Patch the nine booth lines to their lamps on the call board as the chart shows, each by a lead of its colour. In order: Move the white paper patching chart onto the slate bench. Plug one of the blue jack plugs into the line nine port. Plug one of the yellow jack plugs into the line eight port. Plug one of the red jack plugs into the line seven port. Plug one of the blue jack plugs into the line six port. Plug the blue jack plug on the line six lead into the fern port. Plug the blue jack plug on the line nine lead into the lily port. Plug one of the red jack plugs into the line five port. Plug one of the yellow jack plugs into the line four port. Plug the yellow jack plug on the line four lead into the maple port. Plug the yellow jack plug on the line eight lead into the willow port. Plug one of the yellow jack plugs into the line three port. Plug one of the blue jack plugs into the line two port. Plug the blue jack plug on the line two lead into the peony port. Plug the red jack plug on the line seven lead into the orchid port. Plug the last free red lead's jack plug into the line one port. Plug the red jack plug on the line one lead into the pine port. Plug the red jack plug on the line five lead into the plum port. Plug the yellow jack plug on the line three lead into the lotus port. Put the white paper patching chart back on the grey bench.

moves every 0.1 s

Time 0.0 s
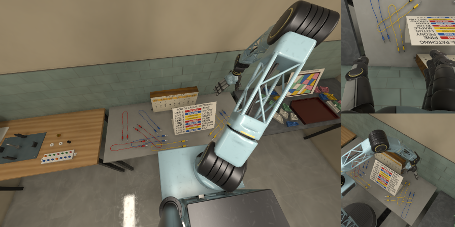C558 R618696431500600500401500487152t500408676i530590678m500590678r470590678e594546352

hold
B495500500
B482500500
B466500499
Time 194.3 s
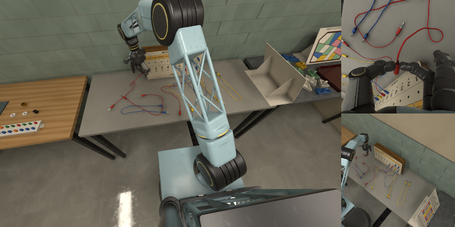C558 R451650431516598492429517568007t500482657i530598675m500512659r470595677e503538350

R561505511497470496500
R563511517497471496500
R561513522498471496500
R560516524499471496500
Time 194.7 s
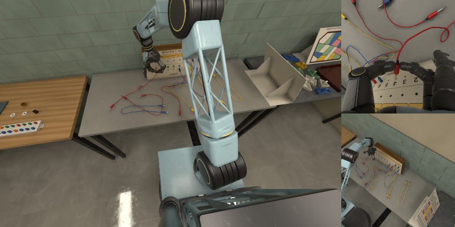C558 R477654437523597496408523532007t500482657i530598675m500512659r470595677e514534352

R558520523499472496500
R555528518499473496500
R551534513500475496500
R541534512501479497500
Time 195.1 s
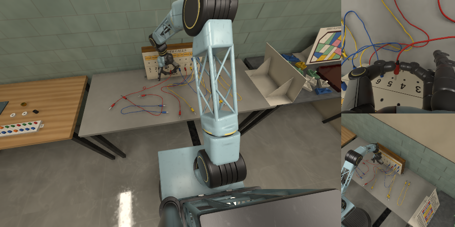C558 R500665445528596505404528494007t500482657i530598675m500512659r470595677e524536355

R529530514501483498500
R515521515501490499500
R505511513501495499500
R500503509
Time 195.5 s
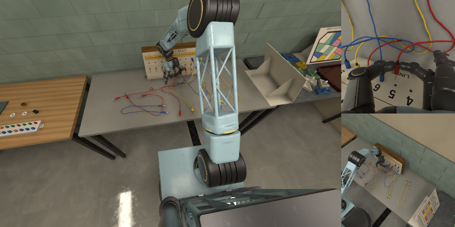C558 R508674451529595510407531478007t500482657i530598675m500512659r470595677e527539360

R499502504
hold
R500499500
R500499500
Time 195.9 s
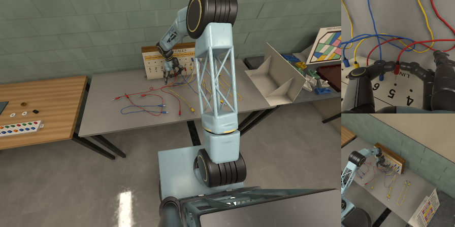C558 R508674452529595511408531478007t500482657i530598675m500512659r470595677e527540360

hold
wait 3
R500500499
hold
hold
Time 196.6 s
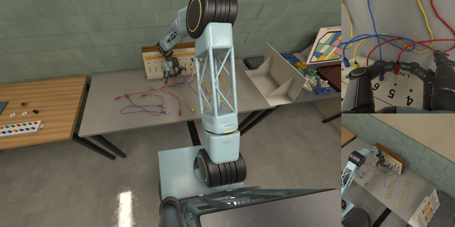C558 R508674452529595511407531478007t500482657i530598675m500512659r470595677e527540360

hold
R499500501
R498500503500499500500
R497500505
R498500505
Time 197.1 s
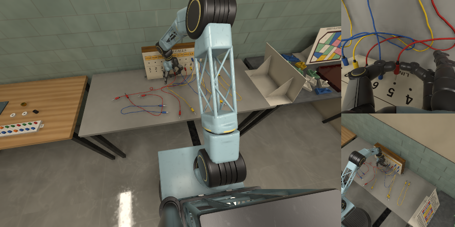C558 R507674454529595511408531477007t500482657i530598675m500512659r470595677e526541361

R499500505
R500500505
R500500505
R499500504
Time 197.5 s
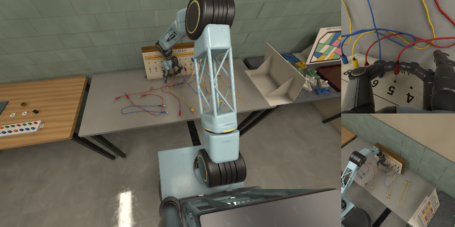C558 R507674456529595511408531477007t500482657i530598675m500512659r470595677e526542362

R499500504
R499501504
R499501505
R499502504
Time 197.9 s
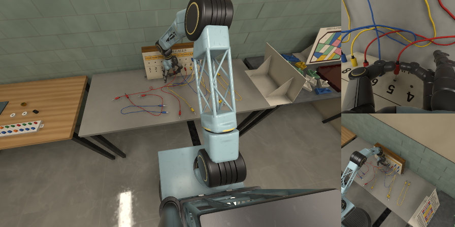C558 R507675458529595511408531477007t500482657i530598675m500512659r470595677e526543363

R499501504
R499500505501500501500
R499499506
R500499506501499500500
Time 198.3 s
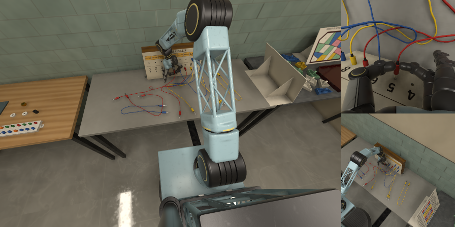C558 R506675460528595512407530478007t500482657i530598675m500512659r470595677e526544364

R499499506501499500500
R499500506
R499500506501500500500
hold
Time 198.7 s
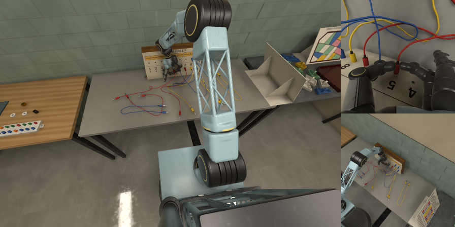C558 R506675461528595513408531477007t500482657i530598675m500512659r470595677e526545365

hold
hold
hold
R500500500501499500500t500507497m500488494
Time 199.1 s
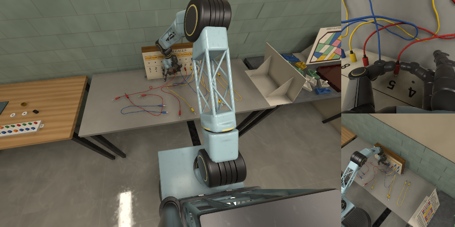C558 R506675462528595514408531477007t500482657i530598675m500512659r470595677e525545365

R500501499501498501500t500501499m500497499
R501501498503496501500t500499500m500500501
R502502497504495501500m500501500
R502503495505494501500t500499500
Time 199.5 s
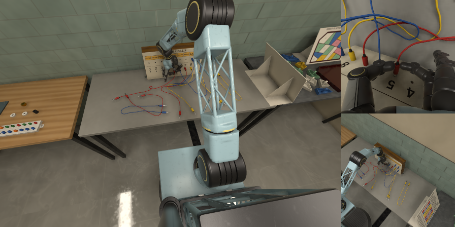C558 R506675461526595520409531474011t500480657i530598675m500514660r470595677e526543363

R502504495504494502500m500501499
R502504497t500496500m500503499
R501501499m500504499
Rm500503500
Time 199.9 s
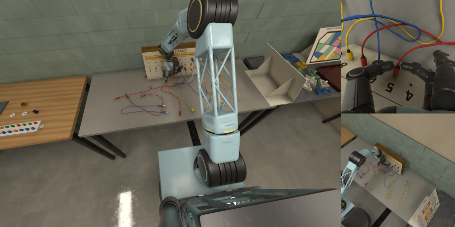C558 R507676460524594523409530471016t500477657i530598675m500517659r470595677e527540361

Rt500499500i500512493m500503500r500514493
Rt500503501i500526481m500499501r500530480
Rt500506501i500525482m500496501
hold
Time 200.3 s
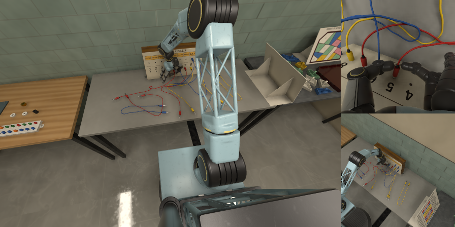C558 R507676460524594523409530471013t500480658i530621660m500516660r470621660e527540361

R500500500t500505500m500495500
Rt500499500m500495500
Rt500499499m500499499
Rt500505497i500497503m500491495r500497503
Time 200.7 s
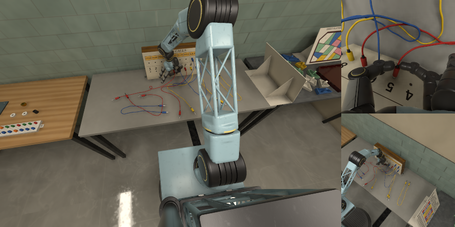C558 R507676460524594523409530471010t500480658i530625657m500513660r470624657e527540361

Rt500511494i500493506m500484489r500494505
Rt500515492m500478486r500493506
R500499501t500514492i500492506r500492506
Rt500514493i500492506m500479487r500492506
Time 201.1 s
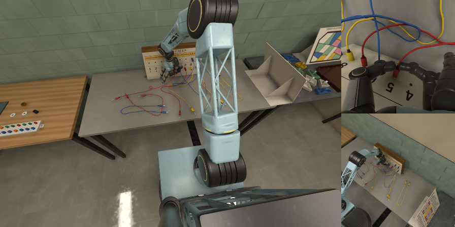C558 R507676460524594523409530471004t500483657i530617664m500511658r470617663e527540361

Ri500492506r500492506
R499500502i500492505r500492505
R499500504i500492505r500492505
R499500507i500492505r500492505
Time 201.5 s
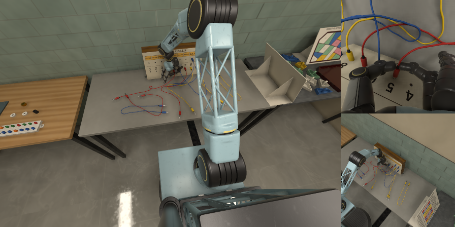C558 R507676460524594523409530471004t500483657i530607670m500511659r470607670e527541361

R498499509i500492505r500492505
R498499510i500492505r500492505
R498499511501501500500i500494503r500493504
R498500511
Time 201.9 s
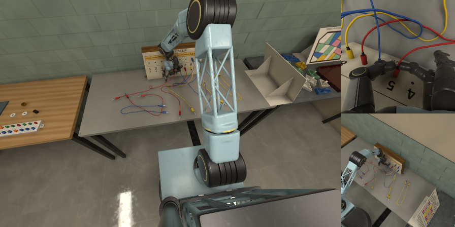C558 R506676463524594524409530471004t500483657i530598675m500511659r470598675e527542362

R498500509
R498499509i500498500r500499500
R498499511
R498499513i500497501r500499500
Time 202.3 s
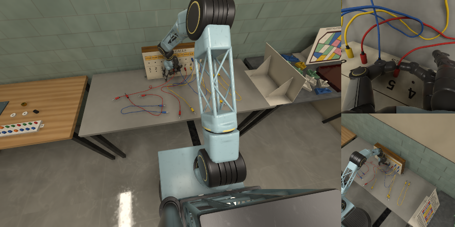C558 R506676464524594524409530471004t500483657i530596676m500511659r470596676e527543363

R500501501500500500500t500514493r500498501
hold
hold
hold
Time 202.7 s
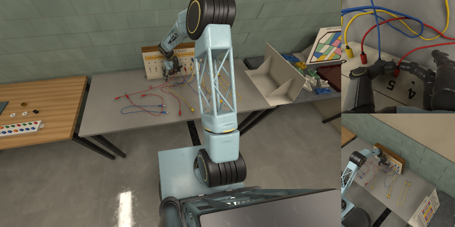C558 R506676463524594524409530471004t500484657i530594676m500511659r470595677e527542362

hold
Rm500478487
Rt500511494i500504498m500482490r500504498
R499501501t500502498i500515492m500495496r500515492
Rt500493501i500523487m500508500r500522487
R500501501t500491502i500522486m500513501r500518489
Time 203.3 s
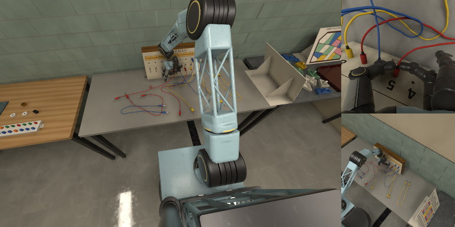C558 R506676463524594524409530471007t500482657i530607670m500512658r470607670e527542362

Rt500490502i500518487m500514502r500515489
R500499499t500492502r500511491
R500493495499502500500t500493502m500503501
R501485489499504501500t500497500
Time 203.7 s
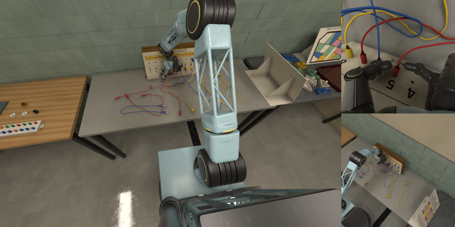C558 R506675463524594523409530472029t500472659i530624657m500525660r470623659e527542362

R507480480499512502500t500501499m500499500r500502498
R515478472499520503500
R523484468498528504500
R529489466498534505500t500502500
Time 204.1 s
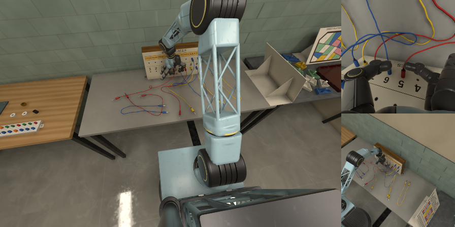C558 R512668452525595516404526496028t500473658i530625657m500524660r470624657e529534355

R534494464499537506500
R536495463499538506500t500501500
R537497462500538505500
R538499463500538505500
